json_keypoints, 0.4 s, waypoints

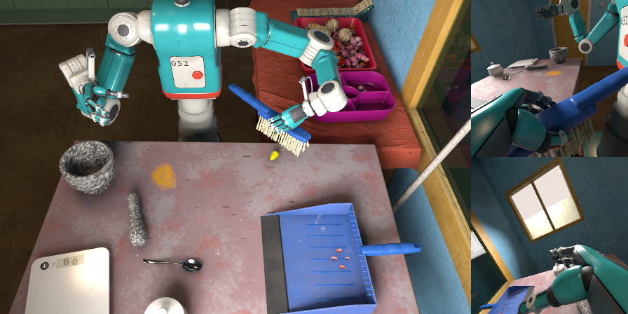R 373 -119 288, 33 94 -11, 94 -32 12, 63, tips 10 -8 81, 14 69 82, 3 70 83, -8 70 80, -19 69 68. L 219 236 89, -46 -51 -73, -69 72 -7, 31, tips 9 -7 82, 15 -48 83, 3 -48 83, -8 -44 80, -18 -57 72. Camera 1009 118 860, -65 1 -76, 2 100 -1
{"right": {"points": [333.0, -231.4, 301.6, 333.8, -105.8, 283.1, 412.2, -132.5, 293.1], "thumb": [9.8, -7.6, 81.3], "index": [13.9, 69.4, 82.1], "middle": [2.6, 69.8, 82.7], "ring": [-8.3, 70.1, 80.3], "little": [-18.6, 68.6, 67.6]}, "left": {"points": [273.4, 297.6, 176.7, 201.1, 254.2, 87.6, 236.3, 217.6, 91.3], "thumb": [8.6, -7.1, 82.2], "index": [14.7, -48.1, 82.9], "middle": [3.0, -47.9, 82.9], "ring": [-8.1, -44.0, 80.3], "little": [-18.2, -56.6, 72.3]}}

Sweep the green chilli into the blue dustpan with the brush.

{"right": {"points": [332.9, -232.3, 301.2, 333.8, -106.6, 282.9, 412.1, -133.3, 292.9]}, "left": {"points": [264.9, 301.5, 166.1, 193.8, 256.6, 78.6, 217.9, 229.4, 80.6], "thumb": [11.6, -33.1, 76.2], "index": [13.0, -34.5, 78.7], "middle": [2.6, -40.3, 80.6], "ring": [-8.3, -41.7, 79.6]}}
